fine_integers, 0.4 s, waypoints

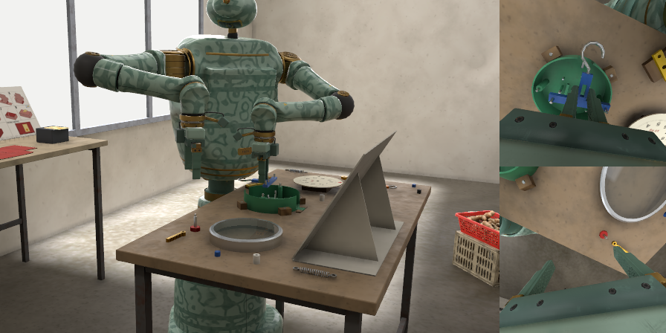R 375 -332 152, -1 0 -100, 95 -32 -1, 110. L 317 -43 82, -1 1 -100, -60 80 2, 17. Base. Camera 1604 -1014 458, -80 57 -21, 58 82 2
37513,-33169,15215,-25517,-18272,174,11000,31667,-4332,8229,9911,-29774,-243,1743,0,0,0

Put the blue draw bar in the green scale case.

37512,-33130,15224,-25514,-18271,167,11000,30206,-6540,7141,8193,-30333,-133,957,-4,1,4
